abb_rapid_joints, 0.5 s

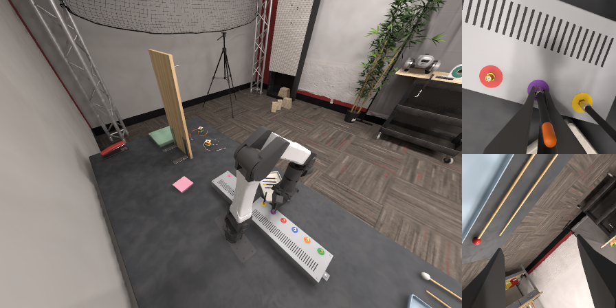R joints -9 -27 125 35 81 30, 363 -298 176, 74 4 -67, 37 81 46, 75. L joints 3 8 116 74 85 16, 239 266 63, -30 -6 -95, -24 97 1, 10. Camera -112 70 656, 44 63 -64, 82 -57 0
T_ROB_R: MoveAbsJ [-8.8,-27.2,125.0,35.1,81.1,30.2], vmax, fine, tool0;
T_ROB_R: g_MoveTo 75.0;
T_ROB_L: MoveAbsJ [2.7,7.5,115.7,73.9,85.5,15.9], vmax, fine, tool0;
T_ROB_L: g_MoveTo 9.6;

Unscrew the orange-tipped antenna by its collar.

T_ROB_L: MoveAbsJ [6.7,8.1,114.8,75.1,87.5,9.7], vmax, fine, tool0;
T_ROB_L: g_MoveTo 23.8;
